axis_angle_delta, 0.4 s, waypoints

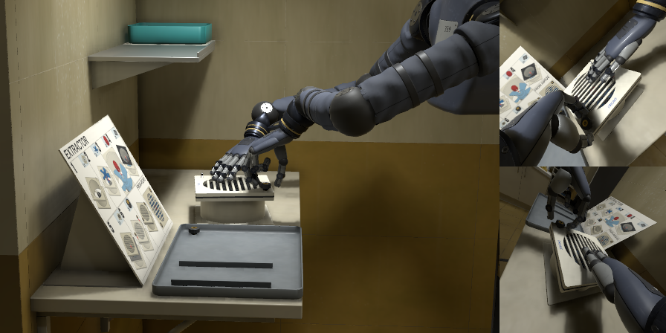R 521 -298 52, 5 20 -98, 61 77 19, 30, tips 56 104 74, 27 143 97, 4 154 102, -18 145 98, -40 123 85. L 487 -133 108, 0 -1 -100, -95 32 0, 36, tips 15 -21 124, 24 -72 126, 6 -73 125, -10 -40 66, -22 -39 59. Camera 710 1783 563, -9 -97 -21, -100 9 1

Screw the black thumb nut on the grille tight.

right position: -0.3 -0.2 -1.0; rotation: -0.55 0.83 -0.02 3.0; gripper: 1.5; thumb: 0.0 0.0 0.0; index: 0.0 0.0 0.0; middle: -0.1 -1.3 1.3; ring: 0.0 -0.5 0.5; little: 0.0 0.0 0.1
left position: 0.1 -0.1 -0.6; rotation: 0.02 0.00 1.00 28.3; gripper: 3.6; thumb: 0.0 0.0 0.0; index: 0.0 0.0 0.0; middle: 0.0 0.0 0.0; ring: -0.1 0.0 0.0; little: 0.0 0.0 0.0
